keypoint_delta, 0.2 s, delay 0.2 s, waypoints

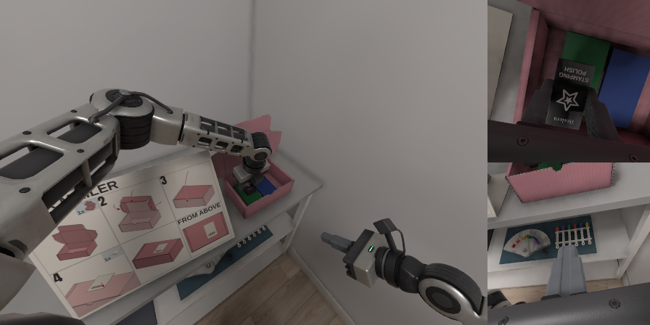R 229 453 193, -51 57 65, 79 0 62, 0. L 11 459 388, -13 97 20, 84 1 55, 37. Base. Head 10 42. Camera 544, 0 67 74, 100 0 0

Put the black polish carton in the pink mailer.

R500500500 L500546502491500495507500505 B500500500 E499500
